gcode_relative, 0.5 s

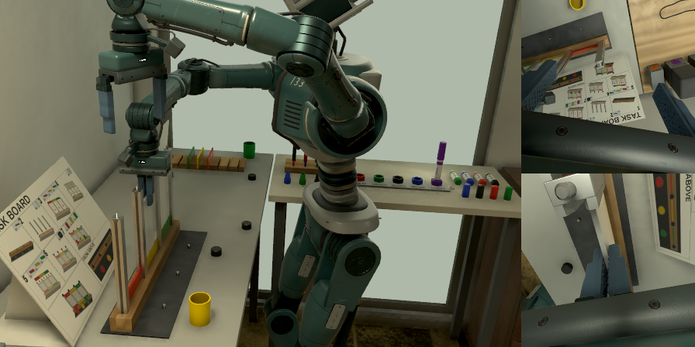R 489 94 211, 0 0 -100, 96 -27 0, 4. L 496 355 489, 0 0 -100, 70 71 0, 110. Base. Camera 463 1306 763, -19 -91 -37, -98 19 3

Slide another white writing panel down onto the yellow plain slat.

T1 G91 G1 X0.0 Y-0.1 Z-1.5 A0.0 B0.0 C0.0 S19.0
